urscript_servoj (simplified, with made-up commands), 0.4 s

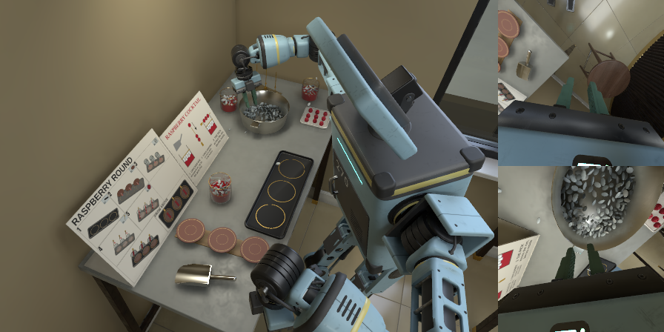R joints 89 101 -84 97 -79 94 74, 255 -600 1011, -18 17 -97, -97 -21 14, 24. L joints 123 62 -89 107 105 -105 48, 415 332 1183, 0 0 -100, -1 100 0, 27. Torso joints 497. Base. Camera 529 609 1970, -15 -66 -74, -98 20 1
right: servoj([1.5531, 1.7577, -1.4617, 1.6876, -1.3824, 1.6401, 1.2943])
right: rq_move(199)
left: servoj([2.1462, 1.0767, -1.5578, 1.8699, 1.8374, -1.8261, 0.8371])
left: rq_move(192)
set_torso([0.497])
set_base([0.000, 0.000, 0.0000])

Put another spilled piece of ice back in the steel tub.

right: servoj([1.6263, 1.7264, -1.5405, 1.6240, -1.3342, 1.6034, 1.5539])
left: servoj([2.1409, 1.0760, -1.5610, 1.8688, 1.8356, -1.8228, 0.8358])
set_torso([0.498])
set_base([0.000, 0.000, 0.0002])
